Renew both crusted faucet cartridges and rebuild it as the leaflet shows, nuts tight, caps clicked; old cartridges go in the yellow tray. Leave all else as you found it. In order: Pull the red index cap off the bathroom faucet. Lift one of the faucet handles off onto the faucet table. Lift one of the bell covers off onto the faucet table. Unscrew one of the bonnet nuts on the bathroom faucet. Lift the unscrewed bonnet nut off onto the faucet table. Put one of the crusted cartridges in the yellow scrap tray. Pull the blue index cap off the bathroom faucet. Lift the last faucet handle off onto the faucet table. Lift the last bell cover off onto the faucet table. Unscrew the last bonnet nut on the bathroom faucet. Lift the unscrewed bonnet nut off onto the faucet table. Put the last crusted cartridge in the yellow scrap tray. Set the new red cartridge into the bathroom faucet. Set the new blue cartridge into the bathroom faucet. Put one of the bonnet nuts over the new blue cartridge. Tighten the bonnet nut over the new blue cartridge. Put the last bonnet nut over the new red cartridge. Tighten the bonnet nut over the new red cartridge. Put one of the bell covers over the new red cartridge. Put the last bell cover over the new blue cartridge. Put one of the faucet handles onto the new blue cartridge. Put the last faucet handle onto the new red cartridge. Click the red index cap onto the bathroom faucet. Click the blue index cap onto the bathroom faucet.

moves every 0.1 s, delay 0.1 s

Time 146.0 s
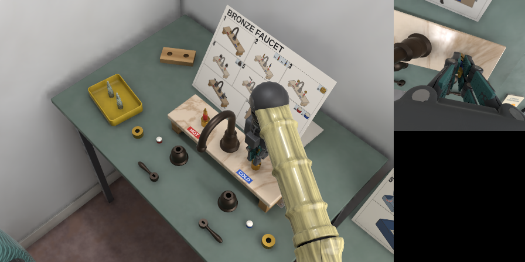C557 R538752397500600499568500427008e552710279

R499506500
R500505500
R500505500
R499505500
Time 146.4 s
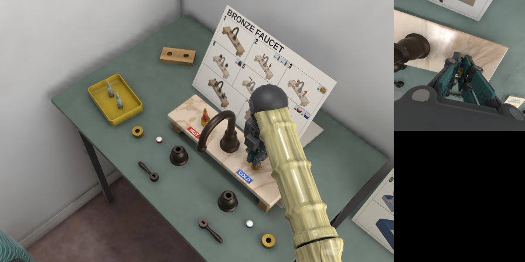C557 R538754397500600499568500427008e552710279

R499504500
hold
hold
R499502500500500500540
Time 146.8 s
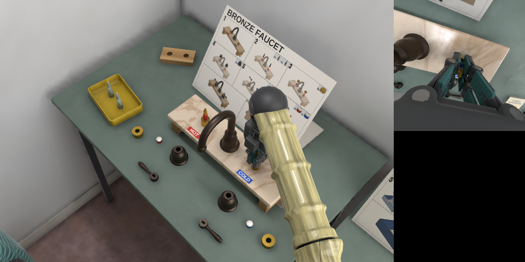C557 R537756397500600499568500427008e552711279

hold
hold
hold
hold
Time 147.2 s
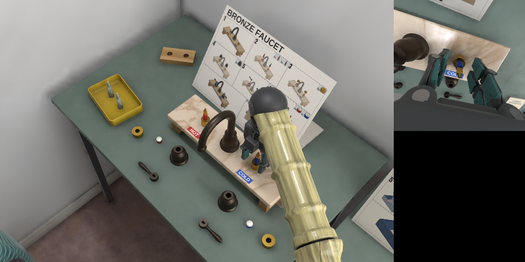C557 R537756397500600499568500427048e552711278

hold
R500495500
R500487500
R499477500
R498467499500499500500
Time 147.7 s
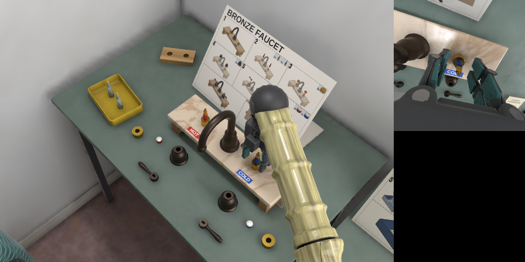C557 R538753397500600500568500427048e552710279

R499468494500494500500
R501478485500487500500
R503493474500477500500
R505506463500466500500
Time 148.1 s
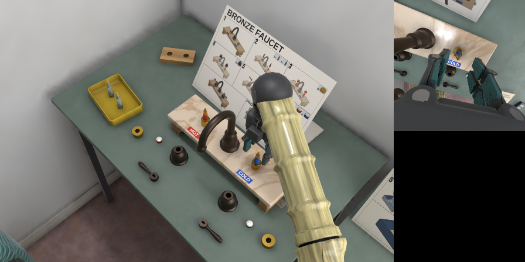C557 R538741394499600500575500434048e552709277

R506517457499460500500
R506524457499459499500
R505528458499460499500
R505529458499460500500
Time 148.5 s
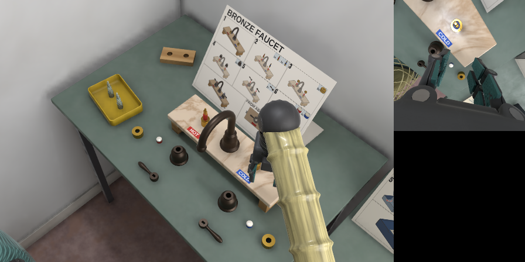C557 R540746377500600500599500484048e550723262

R505529458499461500500e486538462
R505530459499461500500
R504533464499466500500
R503538472499474500500
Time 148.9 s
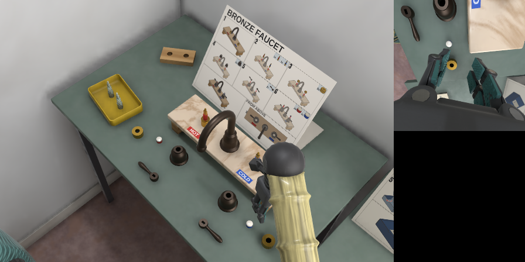C557 R543761356500600500588500548048e542745241

R502536481500482500500
R501528490500489500500e491505482
R500517495500495499500e496494490
hold
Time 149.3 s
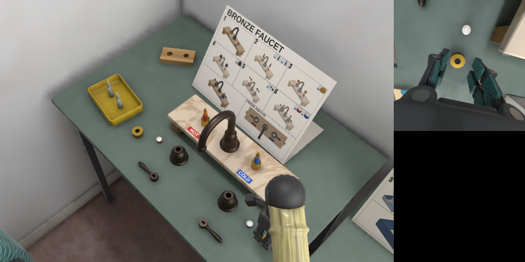C557 R544773349499600500574501567048e538750234

R498501500500500500500
hold
hold
R499508500499500500500
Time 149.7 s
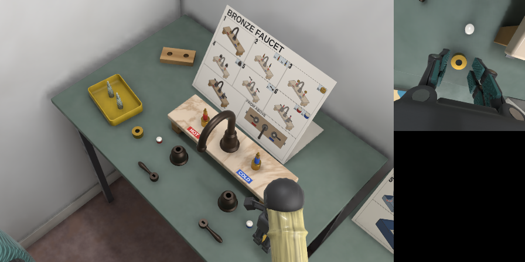C557 R543775349500600500573500568048e537749233

R498515500
R498516500
R499512500
R500507500
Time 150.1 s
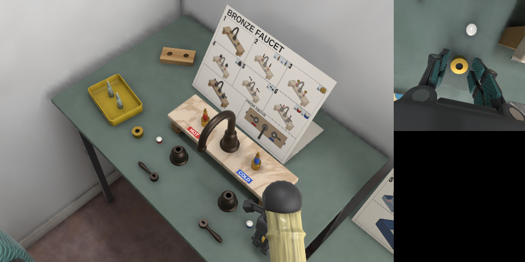C557 R543780348500600499573501568048e537749232

R500503500
hold
hold
R499500500500500500460
R499500500500500500460
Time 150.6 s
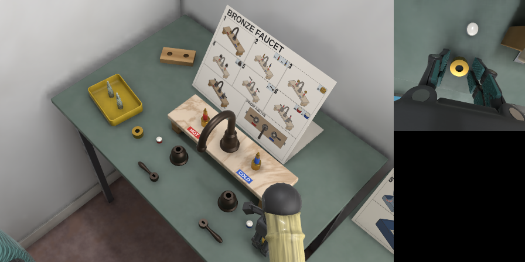C557 R543781348500600499573501568048e537749232

R499501500500500500460
R500501500500500500464
R500500500
R499494501
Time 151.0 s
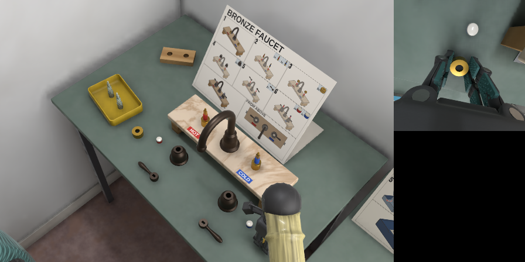C557 R543781348500600499573501568033e537749231

R499484502500498499500
R498471507500493499500
R497461513500487500500
R496457520499478500500
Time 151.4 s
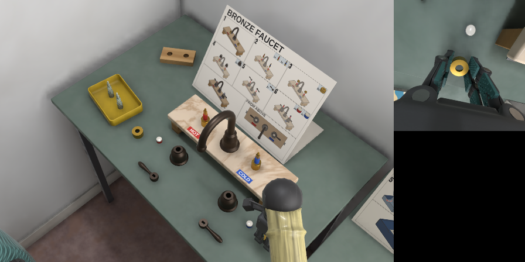C557 R543774350500600500570500571033e538747234

R495457527499471500500
R494461536500462500500
R493466543500454500500
R493469546500451500500
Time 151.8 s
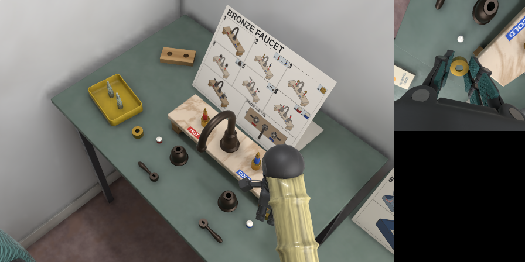C557 R542756361500600499533501594033e546735248

R494470546501451500500
R494473545501451500500
R494478544501451500500
R495485540501456500500
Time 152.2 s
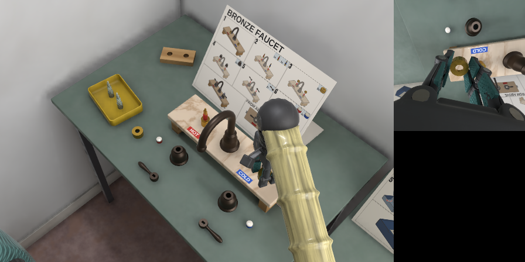C557 R539743381500600499460501592033e551718267

R496493534501463500500
R497508522500475500500
R498523512500487500500
R500528504501495500500
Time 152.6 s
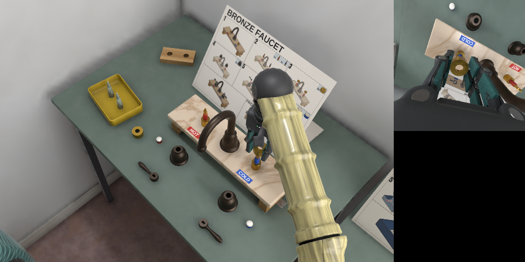C557 R537740396500600499418501557033e552708280

R500525500
R499514499
hold
hold
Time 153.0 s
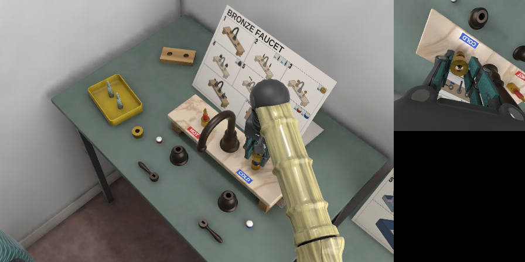C557 R538750397500600500415500553033e553710279

hold
hold
R499501499
R498502499499499501500
R499503499
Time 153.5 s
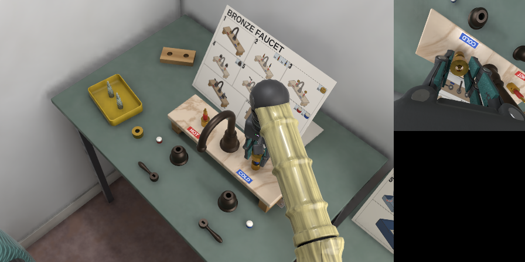C557 R537750397500600500415500553033e553711279

R499505500
R499506500
R499505500
R499505500
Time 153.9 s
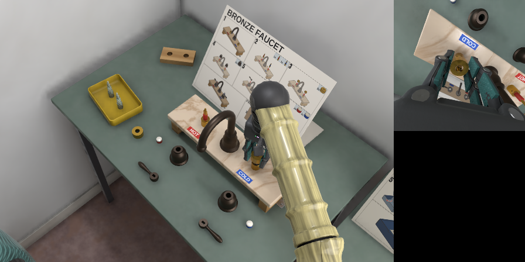C557 R537752397499600499415500553033e553711279

R499505500
R500505500
R500505500
R499506500
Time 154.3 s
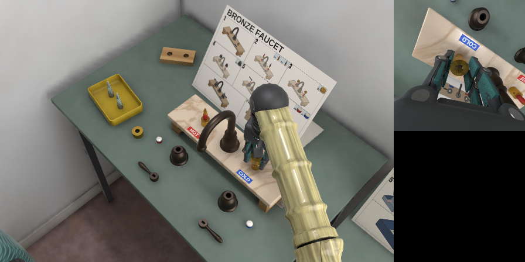C557 R537754397499600499415500553033e553711279

R499506500
R499505500
R499505500
R499505500
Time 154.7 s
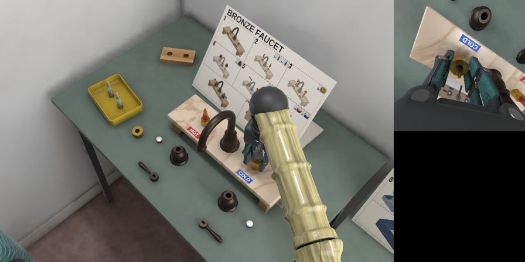C557 R537756397499600499415500553033e553712279

R499505500
R499505500
R500505500
R500505500
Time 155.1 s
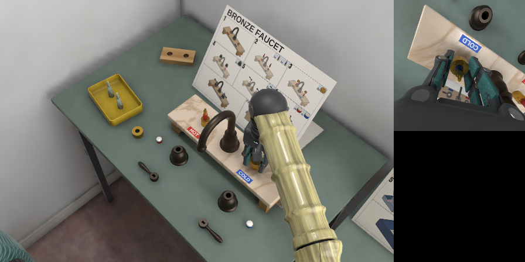C557 R537758397499600499415500553033e553712278

R500501500500500500500
hold
hold
hold
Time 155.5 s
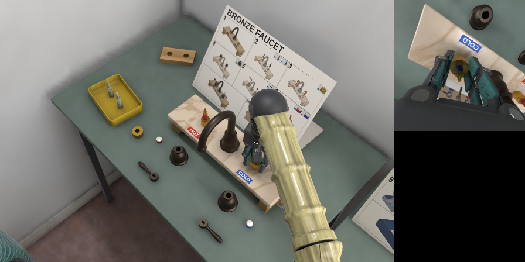C557 R537758397499600499415499553033e553712278

hold
hold
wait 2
R499499501499501501500
hold
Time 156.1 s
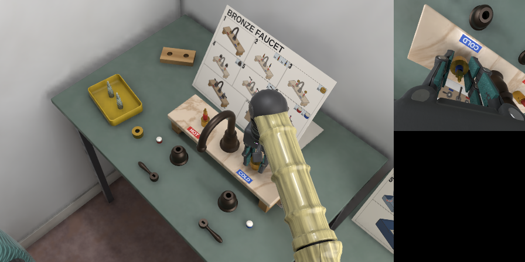C557 R537758397499600499415499553033e553712278

R499501500
R499503500
R499504500
hold
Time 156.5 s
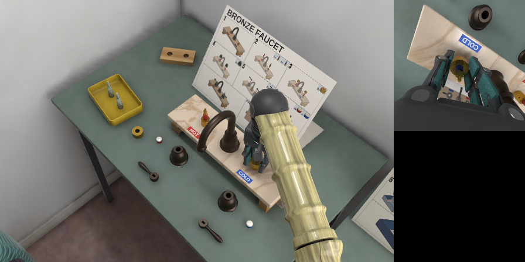C557 R537758397498600498415499553033e553712279

hold
R499501500500521500500
R499501500500543500500
R499501500499550499500
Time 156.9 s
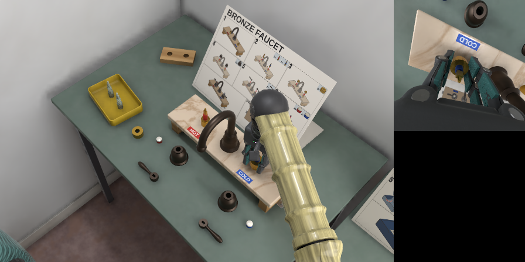C557 R537759397498600499429499571032e553712279

R499501500499550499500
R499501500499551500500
R499501500498551500500
R499501500498551500500
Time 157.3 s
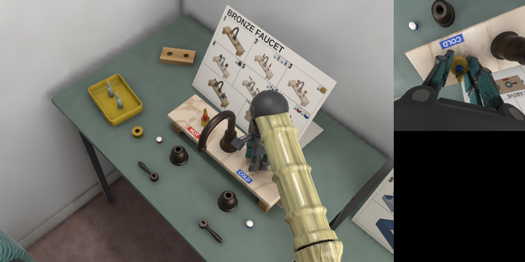C557 R537759397498600500498500600032e553712278

R499501501498551500500e500499505
R499501501497551500500
R499501501497551500500
R500501500498551500500
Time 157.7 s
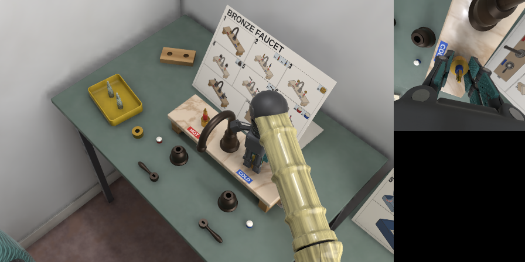C557 R537759397498600500568501573032e553712278

R500501500498550501500
R500501500498550501500
R500501500498551501500
R500501500498551501500e500500503
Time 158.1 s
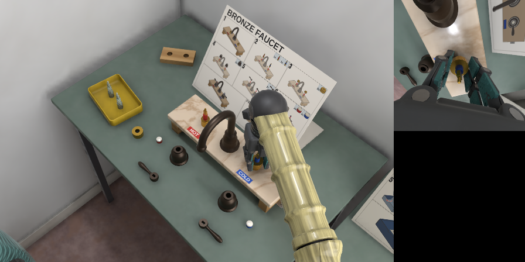C557 R537759397499600499600501496032e552711278

R500501500499551501500
R500501500499551501500
R500501500499551500500
R500501500499551500500
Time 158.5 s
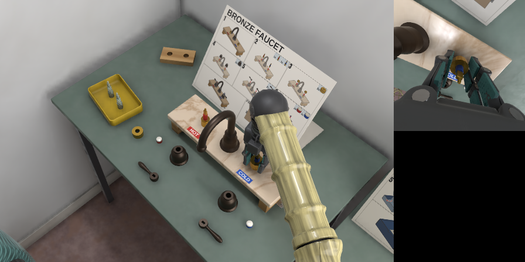C557 R537759397498600499575501434032e552711279

R500501500499551500500
R500501500499551500500
R500501500499547500500e501503500
R500501500499529500500
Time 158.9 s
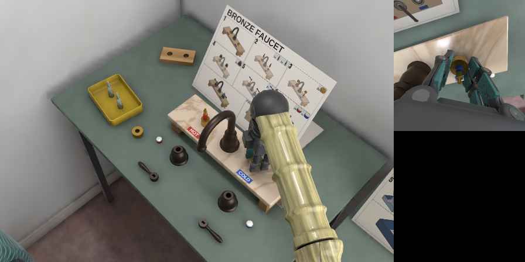C557 R538759397498600500508500400032e552710278

R500501500499511500500
hold
hold
R500501500499499500513
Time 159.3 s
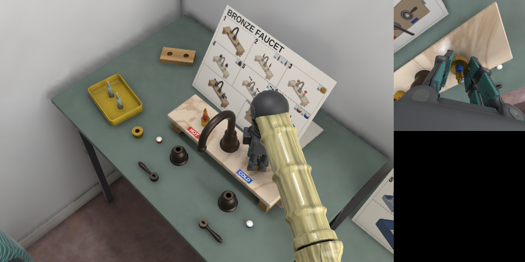C557 R538759397498600500491500400032e553712278

hold
hold
R499501500
R499501500500497499500
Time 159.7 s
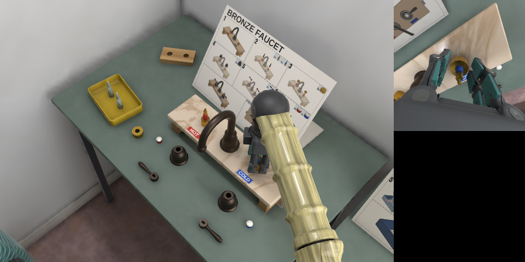C557 R538759397498600499491499400045e553711278

R499501500500479500500
R499500500500459500500
R499500500501451500500
R499501500501449500500
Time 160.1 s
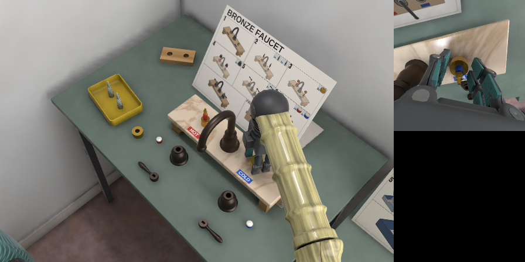C557 R538759397498600499541500409045e553711278

R499501500501449500500
R499500500501449500500
R499500500500449500500
R499500500500450500500
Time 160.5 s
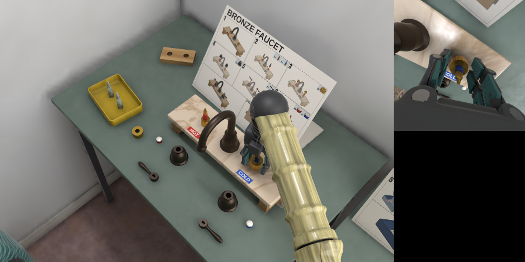C557 R538759397498600499589501455045e553711278

R500500500501450501500
R500500500501449501500e500503501
R499501500501449500500
R499501500501449500500
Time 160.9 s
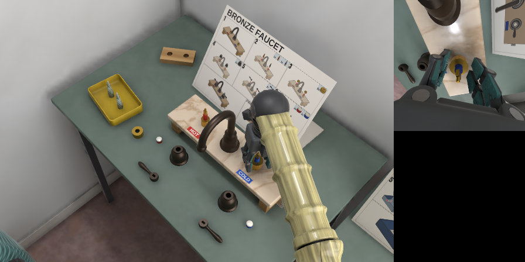C557 R538759397498600499596503529045e553711279

R499500500501449500500
R499500500501450500500
R499501500501450500500
R499501500501449500500
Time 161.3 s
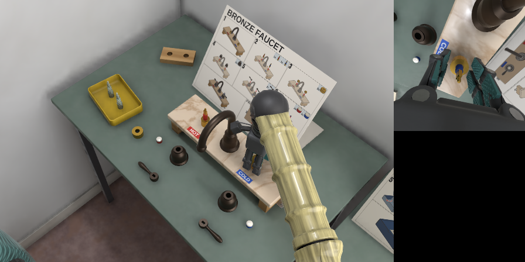C557 R538759397498600499540502592045e553711278

R499500500501449500500
R500500500500449500500e500501502
R500501500500449500500
R499501500501450501500
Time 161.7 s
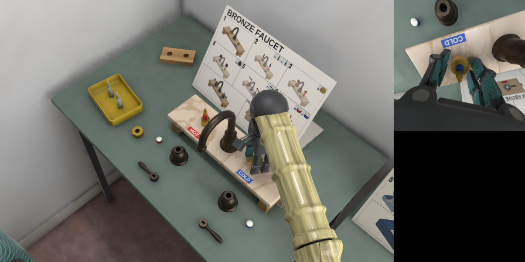C557 R538759397498600498473501596045e553712279

R499500500501450501500
R499500500501453500500
R499500500501470500500
hold
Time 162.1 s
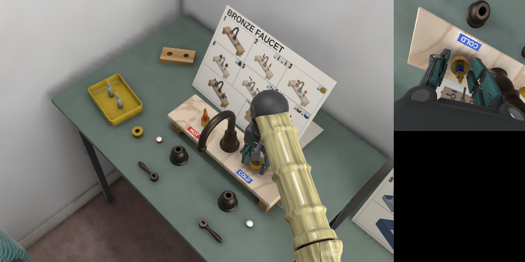C557 R538759397498600499417499556045e553712278

hold
hold
R499501501499500500460
R499501500500500500460
R499501500500500500460
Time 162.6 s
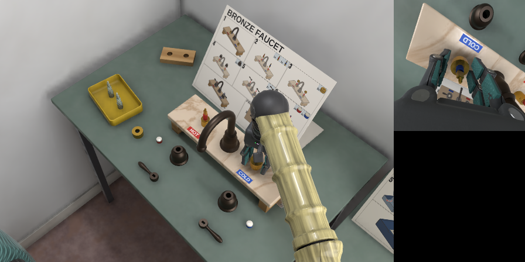C557 R538759397498600499415499553042e553712279

R500501499500500500490
R500501500500504500490
R500501500500522499490
R500501500499540499500
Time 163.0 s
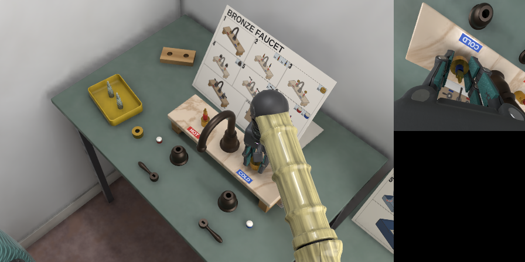C557 R538759397498600499419499558032e552712278

R500501500499549499500e501503500
R500501500499551498500
R500501500499551498500
R499501500499551499500
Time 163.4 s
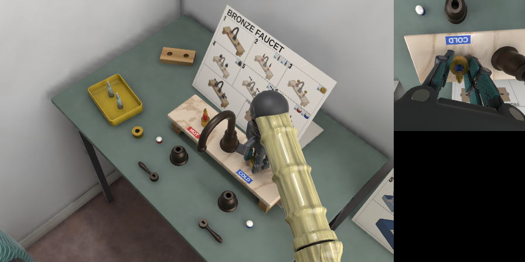C557 R538759397498600500478500598032e553712278

R500501500499551499500
R500501500499551499500
R500501500499551500500
R500501500499551500500
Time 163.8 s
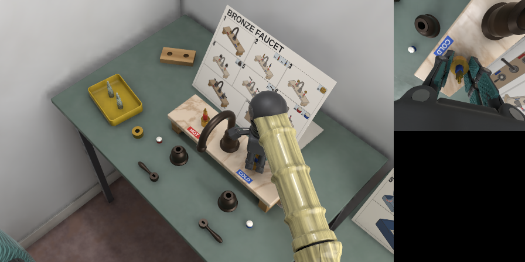C557 R537759397499600500553500585032e553712278

R500501500499551500500
R500501500499551500500
R500501500499551500500
R500501500499551500500e500500503
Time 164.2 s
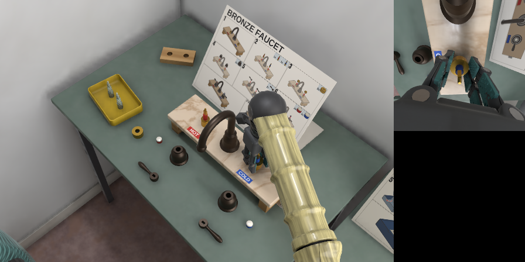C557 R537759397500600500594500533032e553711278

R500501500499551501500
R500501500500551501500
R500501500500551500500
R500501500500551500500
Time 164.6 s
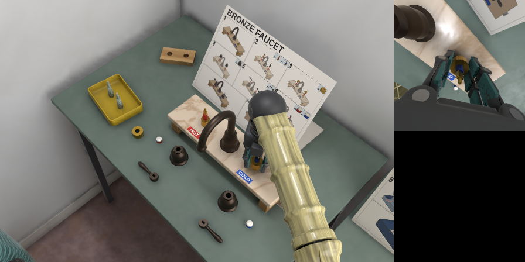C557 R537759397500600499591500458032e553711278

R500501500500550500500
R500501500500550500500
R500501500500551500500e500501502
R500501500500548500500
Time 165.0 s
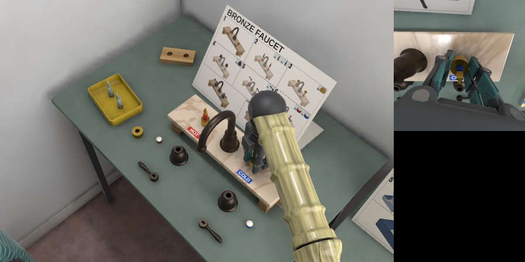C557 R537759397500600499536500407032e552711278

R500501500500530500500
hold
hold
R500501500500500500500
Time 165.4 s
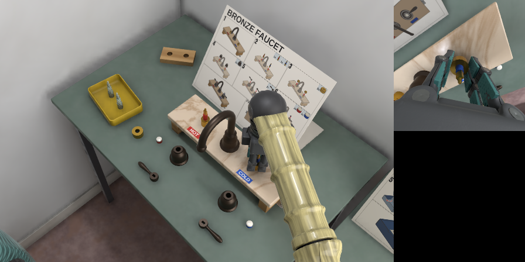C557 R537759397499600499491499400032e552711278

hold
R500501500500500500513
hold
hold
R499500500
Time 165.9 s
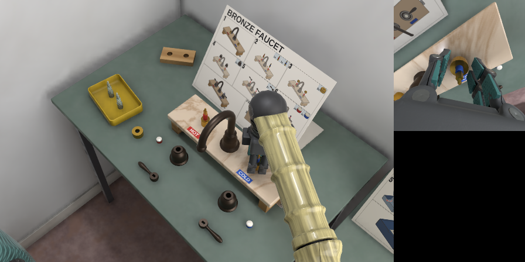C557 R538760397499600499490499400045e552711278

R499500500500496500500
R499500500500478500500
R499500500500459500500
R499500500500451500500
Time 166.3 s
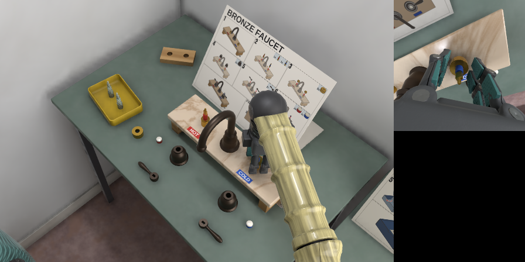C557 R538759397499600499513499401045e552711278

R499500500500449500500
R500501500500449500500
R500501500500449500500e501504500
R499501500500449500500
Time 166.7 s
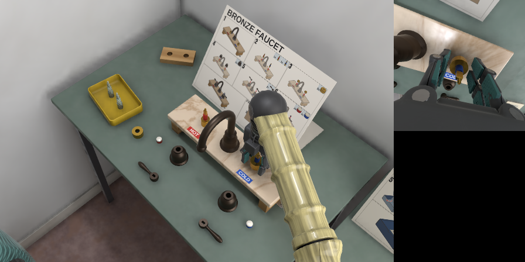C557 R538759397499600499579500438045e552711278

R499501500500450500500
R499500500500450500500
R499500500500449500500
R499501500500449500500
